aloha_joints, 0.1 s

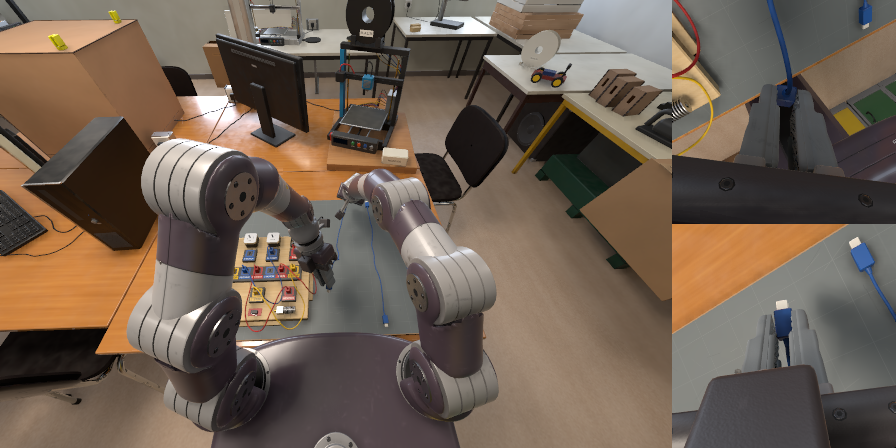R joints -13 37 42 54 -28 14 59, 661 -75 103, 58 2 -81, -28 -93 -22, 14. L joints -21 19 11 120 -149 -46 -36, 293 13 164, -32 -27 -91, -46 -79 40, 14. Torso joints 623. Base. Camera 19 -3 762, 62 -2 -79, -3 -100 0
[-0.364, 0.331, 0.194, 2.103, -2.609, -0.809, -0.624, 0.14, -0.230, 0.640, 0.728, 0.936, -0.485, 0.252, 1.024, 0.14, 0.623, 0.000, 0.000, 0.000]

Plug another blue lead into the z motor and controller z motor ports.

[-0.306, 0.234, 0.186, 2.157, -2.602, -0.827, -0.766, 0.00, -0.220, 0.615, 0.669, 0.989, -0.197, 0.298, 0.886, 0.00, 0.622, 0.000, 0.000, 0.000]
